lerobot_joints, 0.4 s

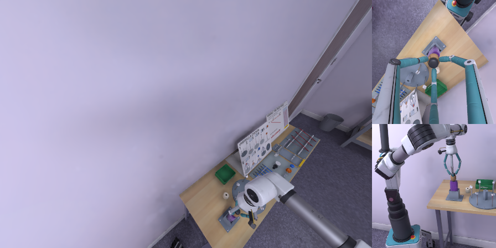R joints 140 37 -117 107 -60 81 157, 476 -91 194, 0 0 -100, 13 99 0, 33, tips 0 -24 198, 19 11 198, -19 11 198. Torso joints 221. Base. Camera 195 39 968, 61 40 -68, 55 -84 -1
{"j1.pos": 140.0, "j2.pos": 37.2, "j3.pos": -117.3, "j4.pos": 106.9, "j5.pos": -60.4, "j6.pos": 81.3, "j7.pos": 157.0, "grip.pos": 19, "thumb_x.pos": 0.0, "thumb_y.pos": -24.2, "thumb_z.pos": 198.4, "index_x.pos": 19.2, "index_y.pos": 11.3, "index_z.pos": 198.1, "middle_x.pos": -19.2, "middle_y.pos": 11.3, "middle_z.pos": 198.1, "t1.pos": 221.1, "forward.pos": 0.0, "left.pos": 0.0, "turn_left.pos": 0.0}

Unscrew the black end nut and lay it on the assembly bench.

{"j1.pos": 140.0, "j2.pos": 37.2, "j3.pos": -117.3, "j4.pos": 106.9, "j5.pos": -60.4, "j6.pos": 81.3, "j7.pos": 156.9, "grip.pos": 25, "thumb_x.pos": 0.0, "thumb_y.pos": -28.0, "thumb_z.pos": 199.8, "index_x.pos": 24.1, "index_y.pos": 13.7, "index_z.pos": 199.5, "middle_x.pos": -24.1, "middle_y.pos": 13.7, "middle_z.pos": 199.5, "t1.pos": 221.1, "forward.pos": 0.0, "left.pos": 0.0, "turn_left.pos": 0.0}
